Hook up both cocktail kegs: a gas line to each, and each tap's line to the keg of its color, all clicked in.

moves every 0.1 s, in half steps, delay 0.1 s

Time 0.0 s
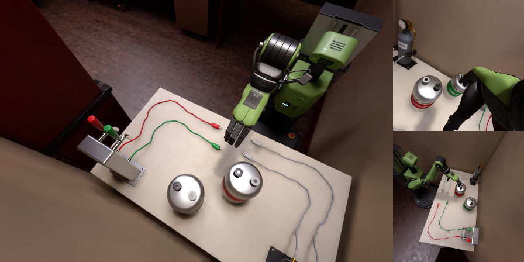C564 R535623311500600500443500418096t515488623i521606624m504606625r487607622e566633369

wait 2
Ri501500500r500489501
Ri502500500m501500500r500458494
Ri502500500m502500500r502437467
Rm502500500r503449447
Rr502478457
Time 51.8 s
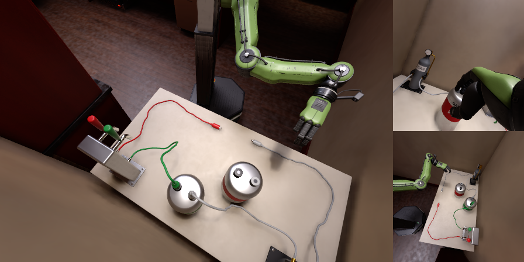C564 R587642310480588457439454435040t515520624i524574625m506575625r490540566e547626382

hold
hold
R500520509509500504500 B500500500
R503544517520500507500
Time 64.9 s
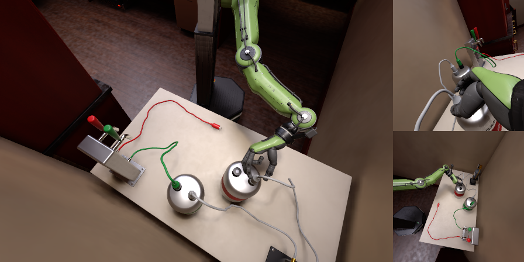C564 R548647282483551415403504522033t515523624i523571626m507571625r490541565e547622381

R546484573514500529500t500497500
R564508577522486536500
R574532575526472538500
R577548572528462537500
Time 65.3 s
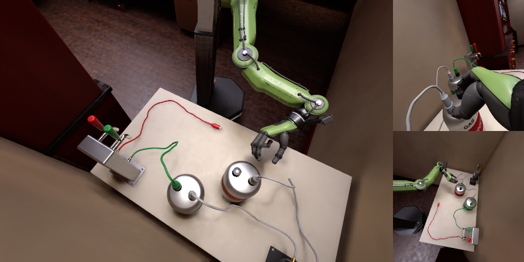C564 R560647298476556421403478513040t515519624i524574626m507574625r490541565e542625383

R576552570528456534500
R573554569531454531500
R572554572532454528500
R573552576531452526500
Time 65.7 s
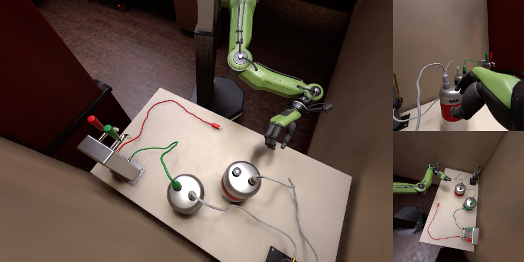C564 R573657311485566427411459481040t515519624i524574626m507574625r490541565e539629384

R570552580532452524500
R570550587533452523500
R568550593535452522500
R566546598534452520500
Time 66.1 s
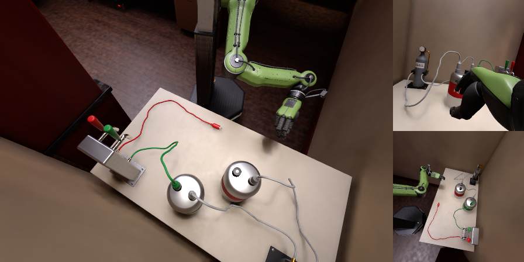C564 R588668329496580440432454443040t515519624i524574626m507574625r490541565e536634387

R562544598532454516500
R556540592531458515500
R551538584527460512500
R545532571521466509500
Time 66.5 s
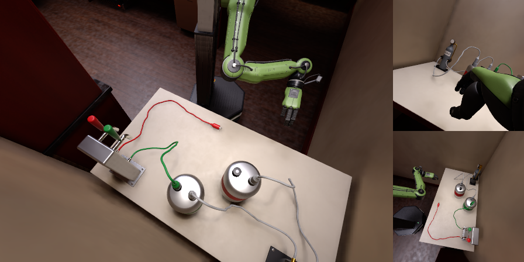C564 R600677350501591460461463416040t515519624i524574626m507574625r490541565e535642391

R536526560517472506500
R528520546515478506500
R521516534509484504500
R513508518505492502500
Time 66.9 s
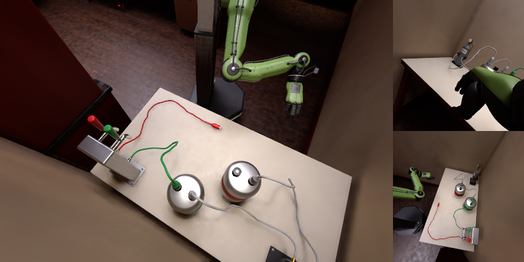C564 R607682362503596471480472406040t515519624i524574626m507574625r490541565e536650396

hold
R501500502500500500500
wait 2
B500500495
B500500486
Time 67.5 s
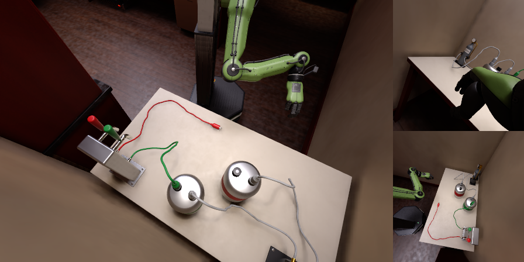C564 R608683363503596473482474405040t515519624i524574626m507574625r490541565e537652397

B500500474
R497500499 B500500463
B500500454
B500500445
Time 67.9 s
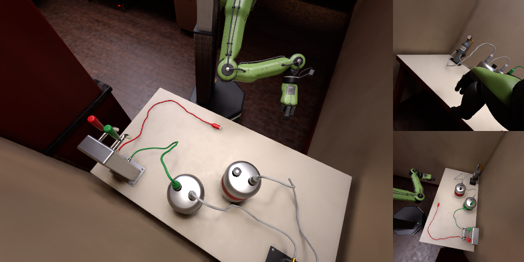C564 R596683358501596472474473407040t515519624i524574626m507574625r490541565e525651398

B500500438
B500500431
B500500425
R497500499 B500500421
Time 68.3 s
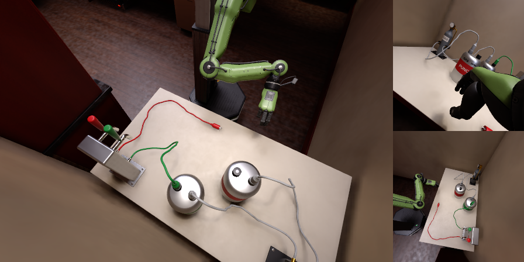C564 R571683352497596472460473412040t515519624i524574626m507574625r490541565e510651402

B500500418
B500500416
B500500417
B500500418
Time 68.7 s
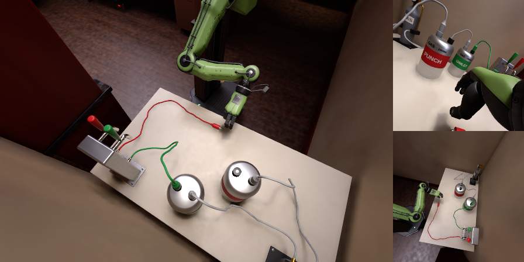C564 R533683349490596474440473424040t515519624i524574626m507574625r490541565e486651412

B500500421
B500500425
B500500431
B500500437
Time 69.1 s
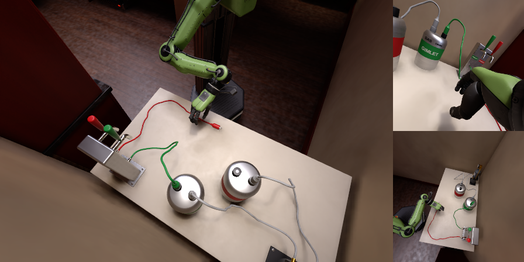C564 R493683357484596477423473442040t515519624i524574626m507574625r490541565e461651431

B500500445
R503498501 B500500454
B500500464
B500500474
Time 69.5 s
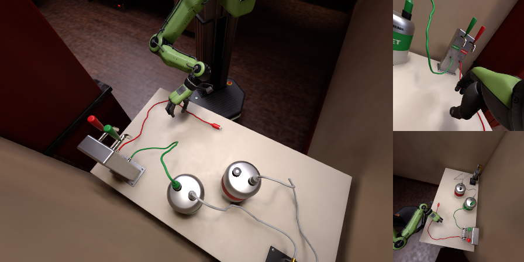C564 R472683365481596480416473453040t515519624i524574626m507574625r490541565e453651441

B500500484
R502498499 B501500492
B504500487
R502500499 B510500472
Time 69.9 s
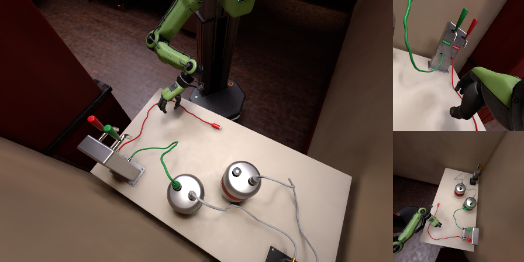C564 R464683369480596481413474458040t515519624i524574626m507574625r490541565e449652446

R499502498 B517499453
R497502499 B523499440
B525498434
B524499435
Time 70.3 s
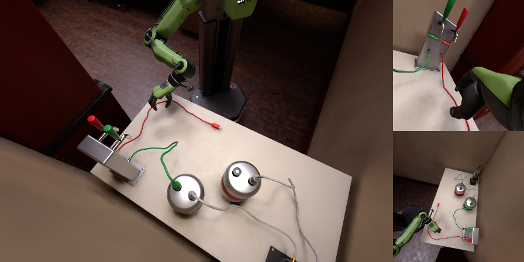C564 R450683373478596483409473469040t515519624i524574626m507574625r490541565e445651452

B521499441
B517499453
B512499469
B505500488
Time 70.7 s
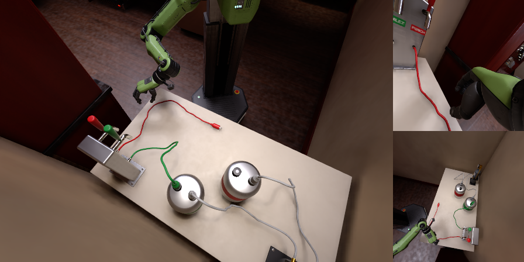C564 R431683382475596488405473485040t515519624i524574626m507574625r490541565e439651461

R502498499
hold
hold
hold
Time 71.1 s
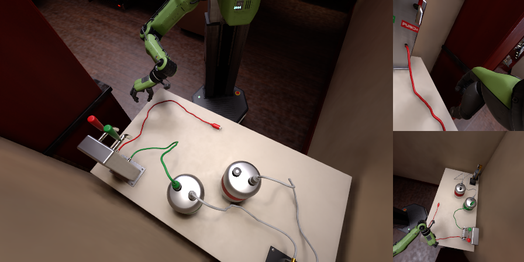C564 R429683384475596488404474487040t515519624i524574626m507574625r490541565e439652462

R503500498500498500500
R523500496500490496500
R548502491498482492500
R575504486496470489500
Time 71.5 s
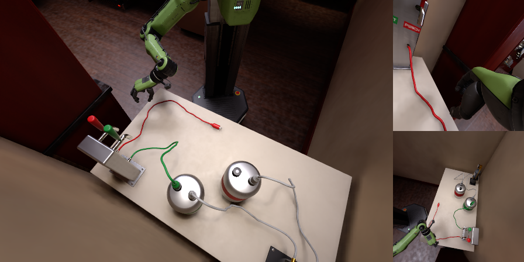C564 R433683383477596487405475483040t515519624i524574626m507574625r490541565e440653462

R591506483497462486500
R608508481496456484500
R618508477492454482500
R622508477489452481500
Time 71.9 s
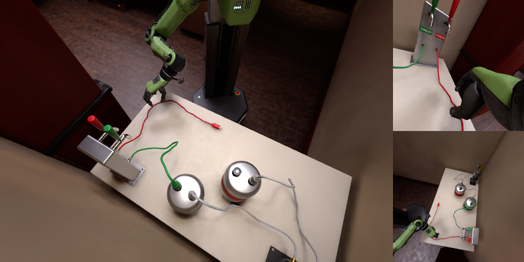C564 R453684379492597479411484457040t515519624i524574626m507574625r490541565e447661464

R623508479487452482500
R626510480487454482500
R626512480486456483500
R623514479484458484500
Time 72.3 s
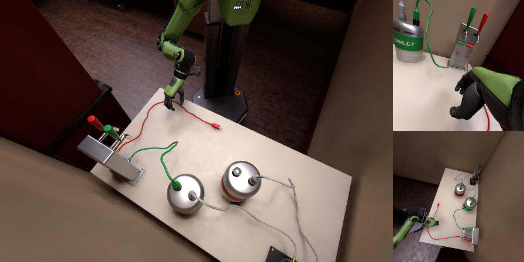C564 R479686374512595472428489431040t515519624i524574626m507574625r490541565e463673467

R620516481484462484500
R609522482485468485500
R595528481487474489500
R574536481491482491500
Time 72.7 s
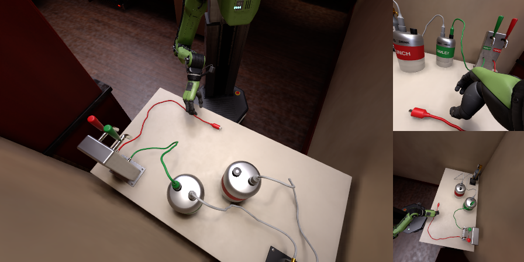C564 R503689370530590467447487416040t515519624i524574626m507574625r490541565e483682471

R555542483494488494500
R536540487497492495500
R519534489
R508520493
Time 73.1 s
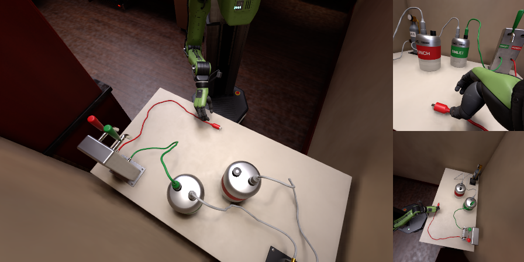C564 R513696367536587466453486413040t515519624i524574626m507574625r490541565e492684473

R503508498502500499500
hold
hold
R504512495
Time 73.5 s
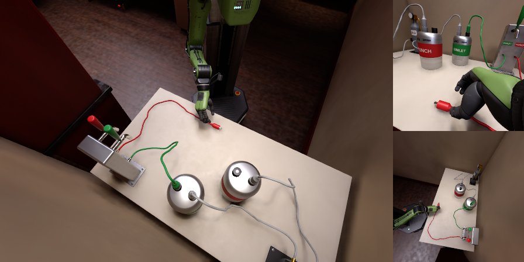C564 R514698366537587467453486413040t515519624i524574626m507574625r490541565e494684473

R510526490499498498500
R517540486501498497500
R522544486501498497500
R520542487501498497500
